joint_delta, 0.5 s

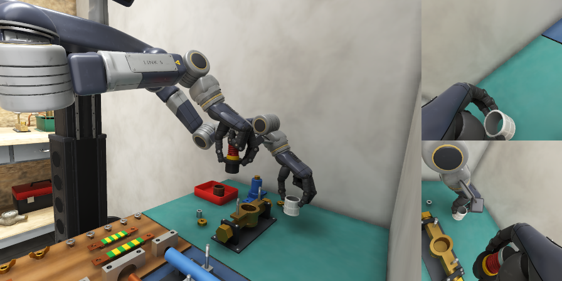R joints 14 79 -80 90 50 -77 54, 529 41 224, 0 0 -100, 94 35 0, 42, tips 15 16 124, 23 72 126, 7 73 125, -10 43 56, -22 42 51. L joints 29 47 -47 68 28 -65 8, 649 206 94, 1 0 -100, -99 14 -1, 36, tips 15 -20 124, 24 -72 125, 6 -71 125, -10 -40 60, -21 -39 54. Torso joints 646. Base. Camera 757 -442 353, -52 84 -16, 84 53 5

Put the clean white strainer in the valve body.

R500499499499499501500485t502522496i498489498m500490497r500500500l500500500 L558412451729493383488485t501482497i499511498m500509498r499498497l500499497 T501 B500500500
